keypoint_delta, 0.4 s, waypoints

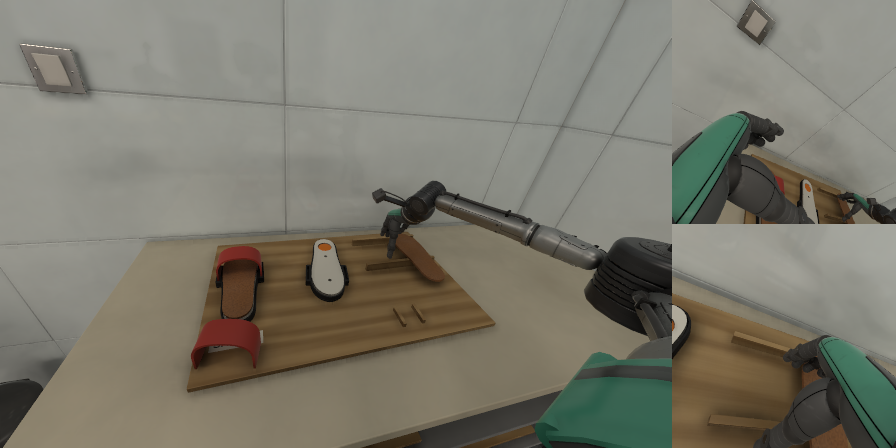R 186 392 604, -11 99 0, 4 0 100, 96, tips 15 -8 124, 21 102 125, 4 102 126, -13 103 121, -28 99 105. L -384 82 244, 85 23 48, 50 -3 -87, 96, tips 15 12 123, 21 -106 124, 4 -106 125, -13 -107 122, -28 -104 102. Head -31 21. Camera 1276, 5 49 87, 100 -9 0

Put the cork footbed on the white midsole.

R534498512451500526552501498t500500500i500501500m500500500r500499500l499503498 L500500500
